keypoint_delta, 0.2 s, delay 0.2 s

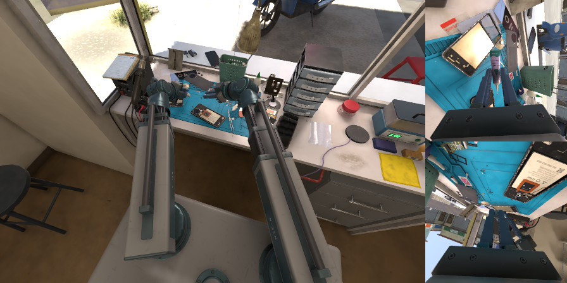R -26 591 626, -62 60 50, -49 20 -85, 8. L -131 610 660, 24 68 69, 42 -72 56, 20. Camera 672, 0 84 53, 100 0 0

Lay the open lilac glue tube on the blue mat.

R517519528518543463520532471 L517505505478522490469502503
